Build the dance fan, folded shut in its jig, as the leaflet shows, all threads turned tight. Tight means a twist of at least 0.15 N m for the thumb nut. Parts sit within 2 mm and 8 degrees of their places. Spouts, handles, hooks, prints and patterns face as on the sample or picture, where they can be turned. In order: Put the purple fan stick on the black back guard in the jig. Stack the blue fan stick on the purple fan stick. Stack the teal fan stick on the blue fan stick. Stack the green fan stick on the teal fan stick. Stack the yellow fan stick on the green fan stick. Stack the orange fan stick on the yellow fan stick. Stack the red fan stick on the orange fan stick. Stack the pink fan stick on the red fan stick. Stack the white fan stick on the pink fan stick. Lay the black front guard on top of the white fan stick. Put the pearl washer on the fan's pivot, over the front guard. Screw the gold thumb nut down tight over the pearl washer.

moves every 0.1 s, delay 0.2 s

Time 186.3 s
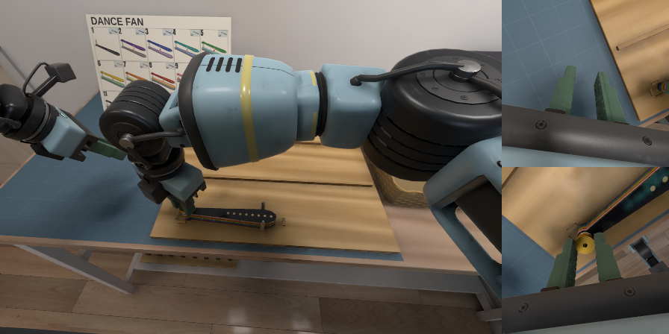C549 R468595304500600500583500445022e543531292 L432581328531587539578500437024e361543252

R500500500499538500500
R500500500500538500500
R500500500500535500500
R500500500500522500500
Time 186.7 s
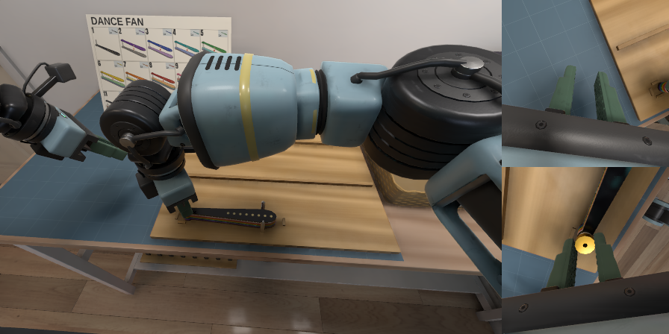C549 R468595304500600500539500408022e543530292 L432581328531587539578500437024e361543252

hold
hold
hold
R500500500500500500510
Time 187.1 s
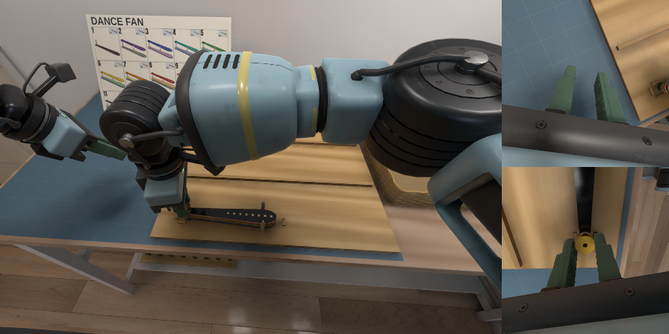C549 R468595304500600500514500401022e543529292 L432581328531587539578500437024e361543252

R500500500500500500507
hold
hold
R500500500500487500500
